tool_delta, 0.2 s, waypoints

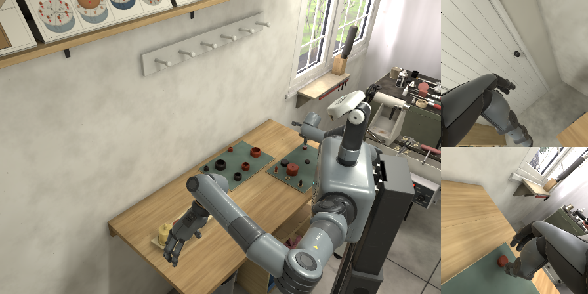R 497 1219 1707, 0 100 0, 32 0 95, 35, tips 16 21 124, 26 72 124, 6 73 125, -13 40 66. L -96 939 748, 0 100 1, 74 -1 67, 96, tips 17 13 122, 29 -106 123, 6 -107 125, -18 -107 121. Camera 2169, 1 60 80, 100 -2 0

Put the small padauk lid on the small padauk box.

R500499503500500501501t500499500i500500500m500500500r500500500 L499500500
